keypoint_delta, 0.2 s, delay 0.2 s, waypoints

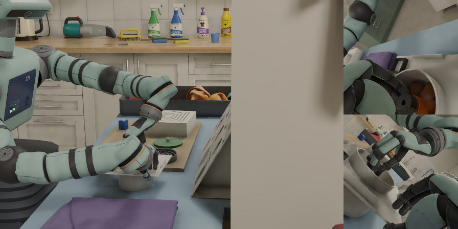R -69 527 1425, 14 87 48, 25 -50 83, 22, tips 12 21 105, 18 56 105, 3 57 105. L -114 518 1517, 0 100 0, 72 0 70, 18, tips 11 -24 104, 17 -54 105, 3 -55 104. Base. Camera 1400, -1 25 97, 100 2 0

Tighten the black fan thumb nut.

R500500500500498503499502495t500501500i500500500m500500500 L498500498490499518511500487t500503500i501497500m500497500 B500500500
